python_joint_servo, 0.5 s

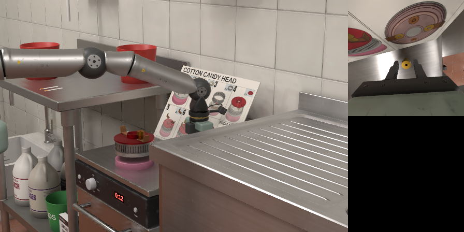R joints 19 85 -15 29 16 67 -16, 715 -274 28, 0 0 -100, -17 -99 0, 40. Torso joints 527. Base. Camera -477 -1713 661, 58 77 -26, 80 -60 -1
arm.servo_j([0.324, 1.481, -0.255, 0.498, 0.273, 1.177, -0.283])
arm.gripper.move(0.040)
torso.move(0.527)
base.move(0.000, 0.000, 0.000)

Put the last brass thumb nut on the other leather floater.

arm.servo_j([0.324, 1.477, -0.254, 0.503, 0.272, 1.176, -0.288])
arm.gripper.move(0.012)
